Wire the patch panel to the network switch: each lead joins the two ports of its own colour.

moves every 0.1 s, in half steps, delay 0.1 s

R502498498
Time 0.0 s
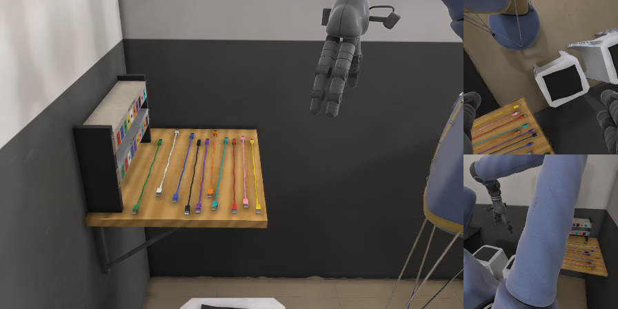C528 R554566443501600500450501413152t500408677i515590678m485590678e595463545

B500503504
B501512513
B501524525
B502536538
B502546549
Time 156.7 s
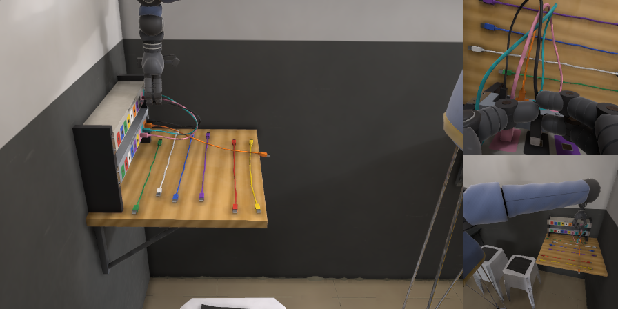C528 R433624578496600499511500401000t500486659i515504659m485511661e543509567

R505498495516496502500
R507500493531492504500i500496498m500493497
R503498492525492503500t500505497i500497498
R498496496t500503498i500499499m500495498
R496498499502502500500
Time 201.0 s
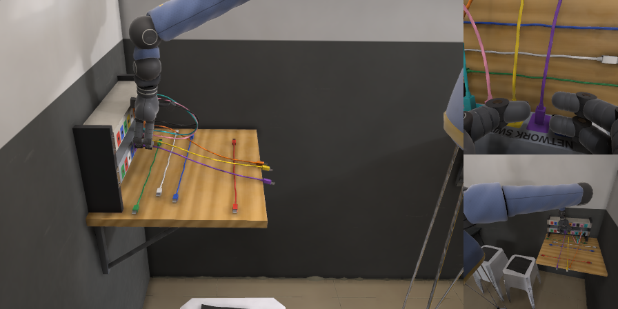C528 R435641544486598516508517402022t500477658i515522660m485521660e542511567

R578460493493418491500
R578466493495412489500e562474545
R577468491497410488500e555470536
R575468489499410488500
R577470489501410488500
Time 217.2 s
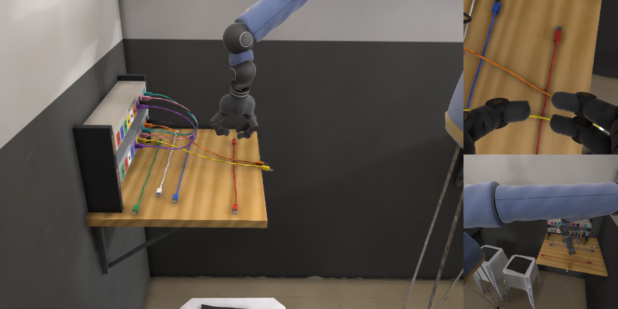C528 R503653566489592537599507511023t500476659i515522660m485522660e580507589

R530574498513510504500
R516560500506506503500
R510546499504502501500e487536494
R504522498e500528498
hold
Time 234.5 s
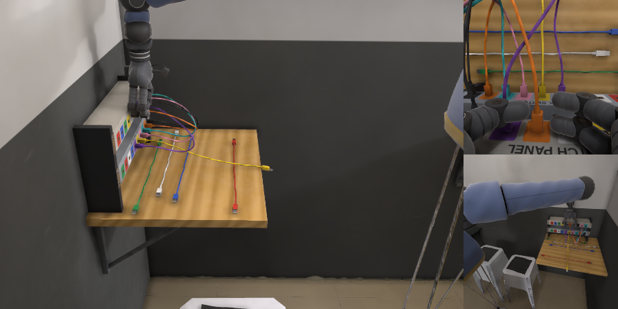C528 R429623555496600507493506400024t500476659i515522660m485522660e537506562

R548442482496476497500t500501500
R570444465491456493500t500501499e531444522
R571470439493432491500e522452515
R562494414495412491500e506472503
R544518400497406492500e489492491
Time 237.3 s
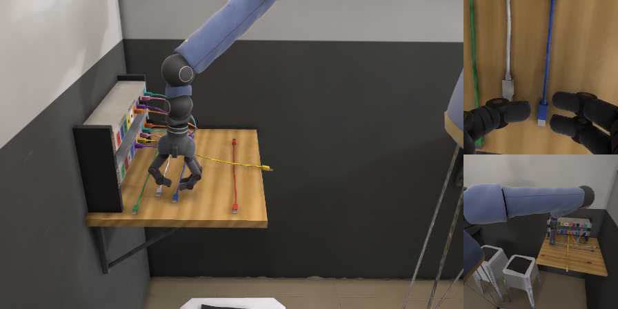C528 R457667514491600497600509500023t500477658i515522660m485522660e539518564

R501518496500504500500
R501524496
R501524496
R502522498500502502500
R504520498
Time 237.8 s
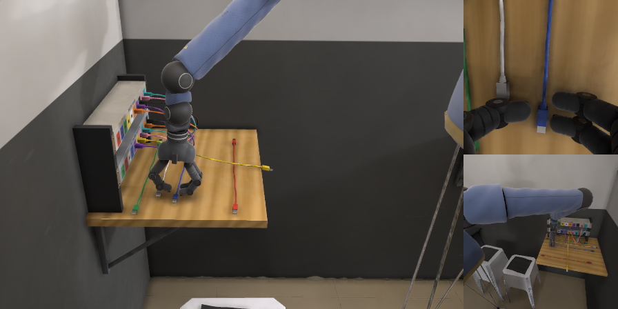C528 R457673513492600497600508498023t500477658i515522660m485522660e538522562

R504512498
hold
Rt500504500i500495500m500495500
hold
Rt500504500m500495500
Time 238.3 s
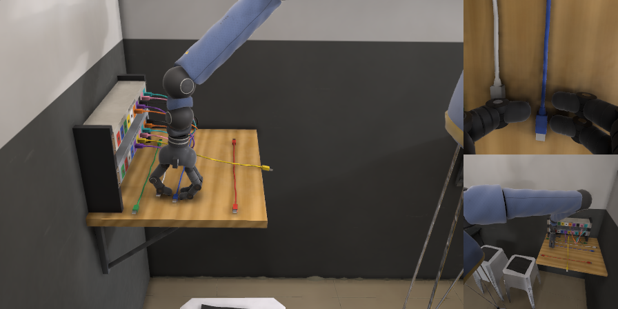C528 R457676513490600498600509497019t500478658i515520660m485520660e538523562

Rt500503500i500495500m500495500
Rt500503501i500495500m500495500
Rt500503501m500495500
Rt500504501i500495501m500495500
Rt500498500i500495500m500500499
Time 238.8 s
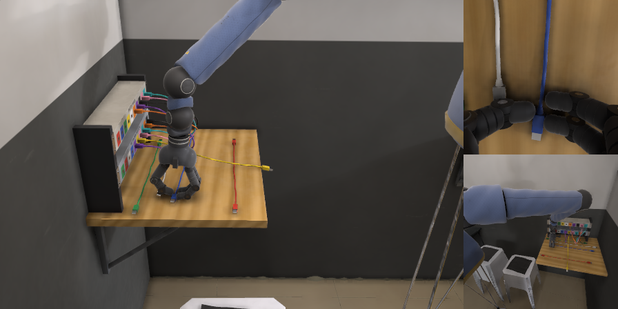C528 R457676513490599497599510497008t500483658i515513660m485514661e538523562

Ri500495500m500501499
Rt500501499i500499499m500498499
Rt500505499i500499499m500495499
Rt500508498i500497498m500493498
Rt500507497m500493497
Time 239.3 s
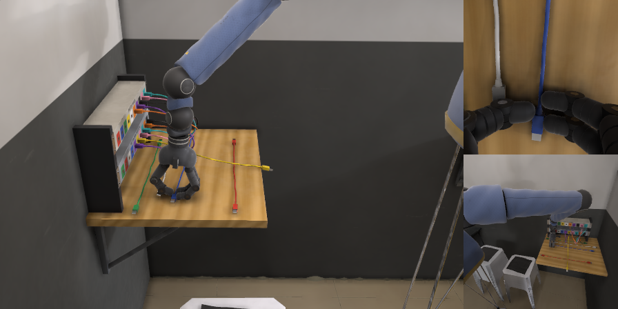C528 R457676513490599497599510497006t500483658i515510660m485513660e538523562

Rt500507497i500496498
hold
hold
R503480496e496490499
R503458492e498478502
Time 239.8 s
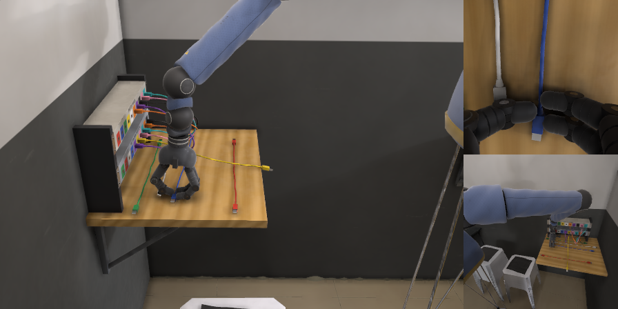C528 R457676513491600497600509497004t500484658i515509659m485513660e538522562

R500434480e499468504
R502420469
R503404457
R500390452
R498374452500502498500e498446500
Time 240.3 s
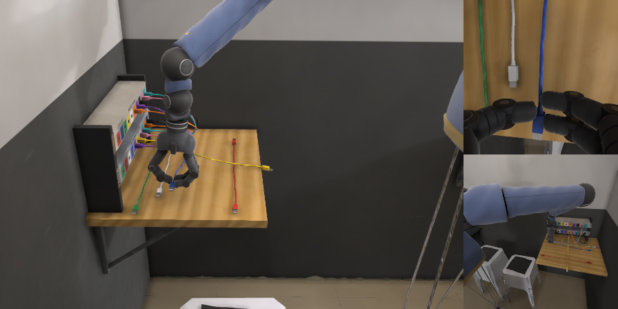C528 R457656506490599497599510497004t500484658i515509659m485513661e539511564

R496362454500504500500
R495354458499508506500e516438512
R492350465495512511500e526442519
R487350475492516517500e540448527
R480352484491520521500e548458532
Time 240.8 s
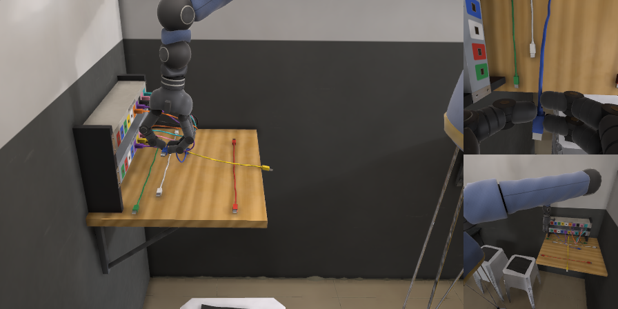C528 R456623497485599497599514491004t500484658i515508659m485514661e543498567

R478360499489522522500e553468534
R475370509486524518500e552474532
R474384519486526514500e548480528
R477402527485530510500e543484525
R484420536485532506500
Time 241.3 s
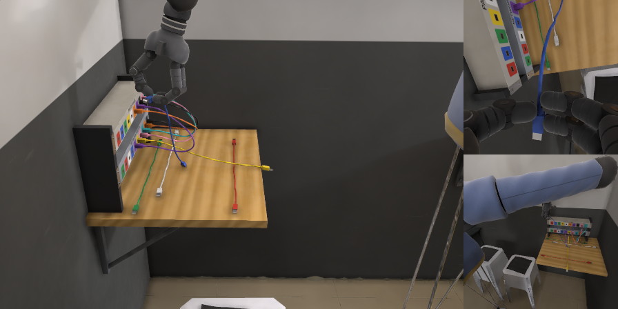C528 R448585498466594491589529466004t500484658i515508659m485513661e559487577

R493438541484534504500
R503450544482536502500
R515458542482538498500
R531462539483540496500
R546466531483540496500
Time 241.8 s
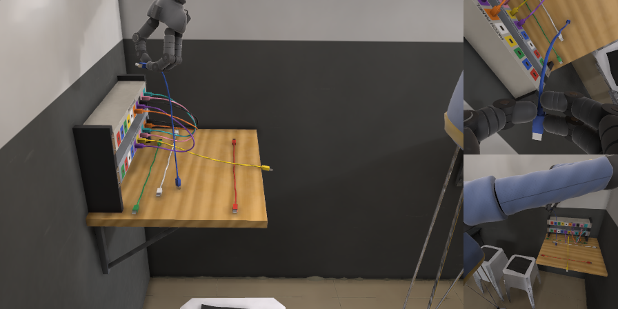C528 R448571510461592488572522434004t500484658i515508659m485513661e570487583

R560466527483540496500
R572466525483542496500e566510528
R580470525483542496500e574512529
R586478526483540494500e578518529
R590484531485540494500e586524530
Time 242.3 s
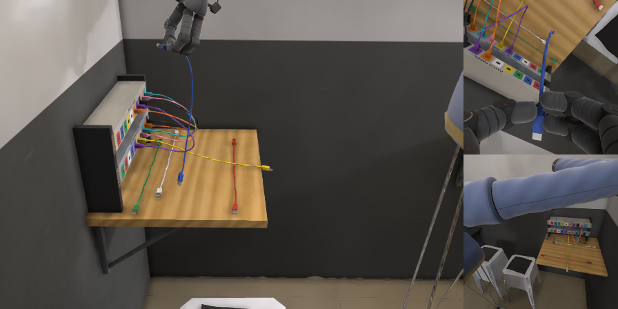C528 R463564517460591489545509411004t500484658i515508659m485514661e585489589

R594488541485540494500
R595492553485536494500
R598494561485534496500
R598498561487532496500
R598500557487530496500
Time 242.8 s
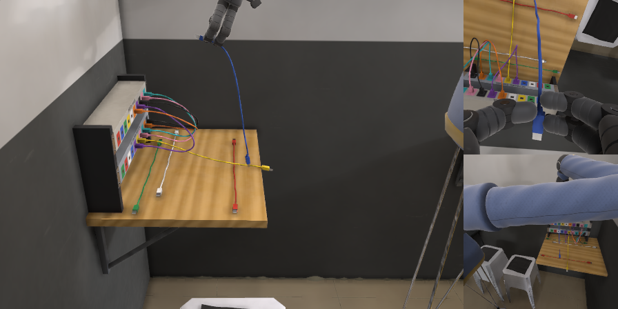C528 R490562532460591490509493401004t500484658i515508659m485514661e617501597

R592504543489526495500
R586508530491522495500
R576514513493518495500
R562516498494514497500
R537522487496510497500e538508497
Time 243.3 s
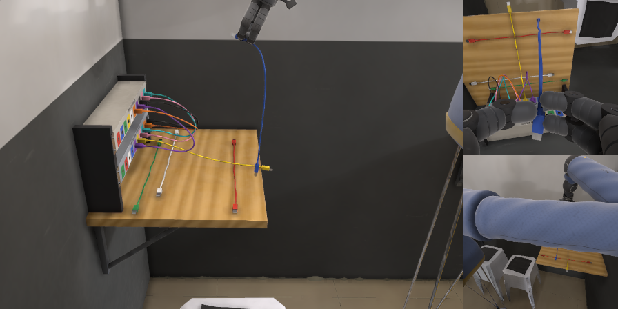C528 R512565541460591490487484402004t500484658i515508659m485514661e639511598

R510528485e512490501
R474540487502498498500
R444548491504496498500
R416554492505494495500
R399562496505492495500
